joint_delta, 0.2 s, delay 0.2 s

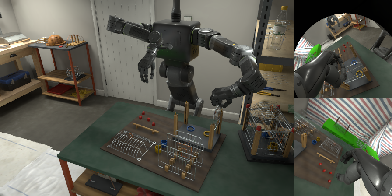R joints 108 6 -101 103 -111 82 -80, 429 76 274, 0 0 -100, 100 0 0, 41, tips 15 19 124, 24 75 125, 6 75 125, -10 40 66, -21 39 60. L joints 82 57 -79 37 127 -108 -96, 445 479 225, -16 -16 -97, -9 98 -15, 0, tips 18 -39 106, 20 -51 108, 7 -45 62, -10 -42 56, -22 -42 51. Torso joints 389. Base. Camera 1350 744 757, -71 -53 -47, -58 81 -4

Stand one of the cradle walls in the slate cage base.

R500500500501500500500501t500500500i500500500m500500500r500500500l500500500 L421472515452494538432500t501496498i500505497m500500500r500500500l500500500 B500500500
